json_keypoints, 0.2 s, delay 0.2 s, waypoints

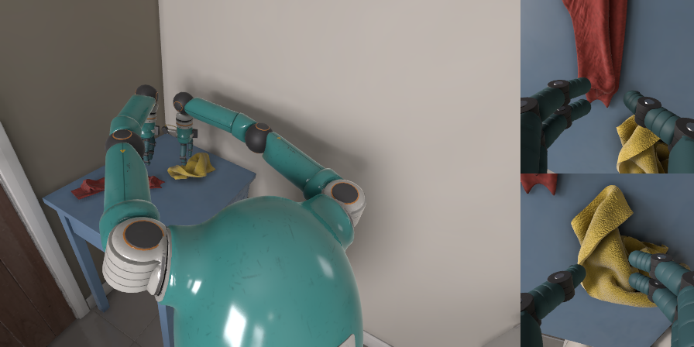R 638 36 890, 3 -2 -100, 93 -38 3, 40, tips 0 -29 145, 12 28 147, -12 28 147. L 653 174 895, -18 10 -98, 87 -44 -21, 30, tips 0 24 146, 12 -23 147, -12 -23 147. Base. Camera -242 218 1530, 68 -41 -60, -40 -90 16
{"right": {"points": [634.6, 38.6, 1010.0, 610.3, 47.1, 889.0, 665.6, 24.6, 891.1], "thumb": [0.0, -28.9, 145.4], "index": [11.5, 27.9, 146.7], "middle": [-11.5, 28.1, 146.7]}, "left": {"points": [674.7, 162.7, 1012.4, 674.4, 163.3, 889.8, 630.8, 185.4, 900.2], "thumb": [0.0, 24.0, 145.8], "index": [11.5, -23.1, 146.8], "middle": [-11.5, -23.0, 146.8]}, "base": [0.0, 0.0, 0.000]}

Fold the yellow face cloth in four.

{"right": {"points": [635.0, 38.3, 1010.0, 611.0, 46.5, 889.1, 665.7, 24.3, 891.1], "thumb": [0.0, -29.0, 145.4], "index": [11.5, 27.6, 146.7], "middle": [-11.5, 27.6, 146.6]}, "left": {"points": [674.5, 162.6, 1012.3, 674.2, 163.2, 889.8, 631.1, 185.1, 900.0], "thumb": [0.0, 24.1, 145.8], "index": [11.5, -22.2, 146.7], "middle": [-11.5, -22.7, 146.8]}, "base": [13.6, -21.2, -0.127]}
